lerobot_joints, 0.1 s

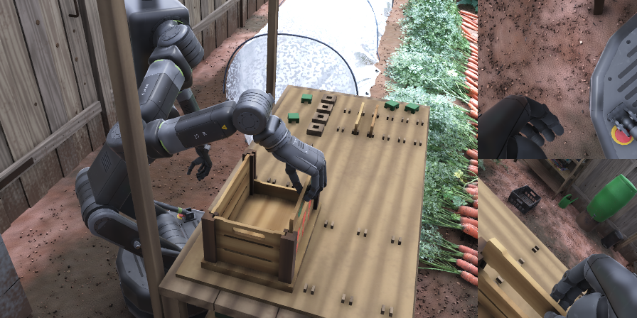R joints 118 136 -86 101 78 -76 -6, 120 -707 1041, 4 -4 -100, 84 -54 5, 3, tips 15 37 124, 21 57 125, 4 54 125, -13 51 122, -28 52 109. L joints 23 20 -97 34 66 -25 29, 170 250 411, -65 5 -76, -76 8 65, 42, tips 15 -18 125, 21 -75 125, 4 -75 125, -12 -76 122, -27 -78 109. Torso joints 325. Base. Camera -329 -1367 1672, 33 75 -57, 91 -41 -1
{"right_j1.pos": 118.1, "right_j2.pos": 135.9, "right_j3.pos": -86.0, "right_j4.pos": 101.0, "right_j5.pos": 77.9, "right_j6.pos": -75.6, "right_j7.pos": -6.4, "right_grip.pos": 4, "right_thumb_x.pos": 15.5, "right_thumb_y.pos": 36.8, "right_thumb_z.pos": 123.6, "right_index_x.pos": 20.6, "right_index_y.pos": 56.9, "right_index_z.pos": 124.6, "right_middle_x.pos": 4.2, "right_middle_y.pos": 53.6, "right_middle_z.pos": 125.1, "right_ring_x.pos": -12.6, "right_ring_y.pos": 51.4, "right_ring_z.pos": 121.9, "right_little_x.pos": -27.9, "right_little_y.pos": 52.3, "right_little_z.pos": 108.8, "left_j1.pos": 22.6, "left_j2.pos": 19.9, "left_j3.pos": -97.4, "left_j4.pos": 33.8, "left_j5.pos": 65.8, "left_j6.pos": -24.6, "left_j7.pos": 28.5, "left_grip.pos": 43, "left_thumb_x.pos": 15.1, "left_thumb_y.pos": -18.3, "left_thumb_z.pos": 124.5, "left_index_x.pos": 21.0, "left_index_y.pos": -74.7, "left_index_z.pos": 125.2, "left_middle_x.pos": 4.1, "left_middle_y.pos": -75.3, "left_middle_z.pos": 125.3, "left_ring_x.pos": -12.4, "left_ring_y.pos": -75.9, "left_ring_z.pos": 121.7, "left_little_x.pos": -27.3, "left_little_y.pos": -77.7, "left_little_z.pos": 109.0, "t1.pos": 324.9, "forward.pos": 0.0, "left.pos": 0.0, "turn_left.pos": 0.0}

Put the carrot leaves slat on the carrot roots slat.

{"right_j1.pos": 119.4, "right_j2.pos": 136.3, "right_j3.pos": -86.9, "right_j4.pos": 101.2, "right_j5.pos": 77.1, "right_j6.pos": -75.8, "right_j7.pos": -6.8, "right_grip.pos": 0, "right_thumb_x.pos": 15.3, "right_thumb_y.pos": 47.0, "right_thumb_z.pos": 120.3, "right_index_x.pos": 20.1, "right_index_y.pos": 51.6, "right_index_z.pos": 122.8, "right_middle_x.pos": 4.7, "right_middle_y.pos": 49.4, "right_middle_z.pos": 122.9, "right_ring_x.pos": -12.5, "right_ring_y.pos": 51.2, "right_ring_z.pos": 121.6, "right_little_x.pos": -27.9, "right_little_y.pos": 52.3, "right_little_z.pos": 108.9, "left_j1.pos": 22.6, "left_j2.pos": 19.9, "left_j3.pos": -97.4, "left_j4.pos": 33.8, "left_j5.pos": 65.8, "left_j6.pos": -24.6, "left_j7.pos": 28.6, "left_grip.pos": 43, "left_thumb_x.pos": 14.7, "left_thumb_y.pos": -18.3, "left_thumb_z.pos": 124.0, "left_index_x.pos": 20.9, "left_index_y.pos": -74.9, "left_index_z.pos": 125.2, "left_middle_x.pos": 4.1, "left_middle_y.pos": -75.2, "left_middle_z.pos": 125.4, "left_ring_x.pos": -12.4, "left_ring_y.pos": -75.7, "left_ring_z.pos": 121.7, "left_little_x.pos": -27.0, "left_little_y.pos": -77.3, "left_little_z.pos": 108.9, "t1.pos": 324.9, "forward.pos": -0.2, "left.pos": 0.0, "turn_left.pos": 0.0}
